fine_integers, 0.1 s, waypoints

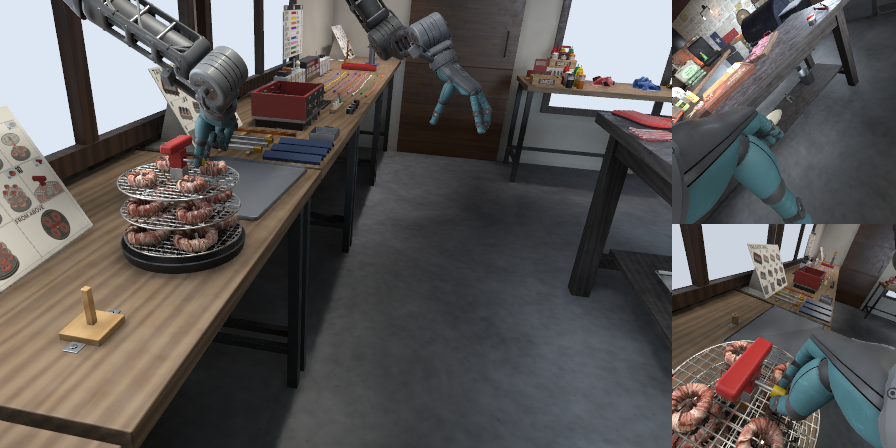R 205 -435 1061, -31 -13 -94, -42 91 1, 5, tips 17 31 124, 16 57 125, 7 45 63, -11 43 57. L 562 45 1103, 0 0 -100, -100 0 0, 96, tips 15 12 123, 21 -106 124, 4 -106 125, -13 -107 122. Base. Camera 914 -1126 1368, -45 79 -42, 86 52 5
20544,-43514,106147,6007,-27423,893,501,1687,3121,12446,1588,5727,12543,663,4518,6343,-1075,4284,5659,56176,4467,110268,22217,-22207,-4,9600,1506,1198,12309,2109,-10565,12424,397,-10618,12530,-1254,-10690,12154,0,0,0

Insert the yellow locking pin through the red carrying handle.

20039,-43700,106147,6008,-27424,884,0,1726,3929,12244,1714,4937,12276,659,4516,6351,-1075,4281,5667,56129,4454,110315,22222,-22205,-16,9600,1504,1197,12309,2111,-10564,12424,396,-10617,12530,-1256,-10690,12154,-22,48,0
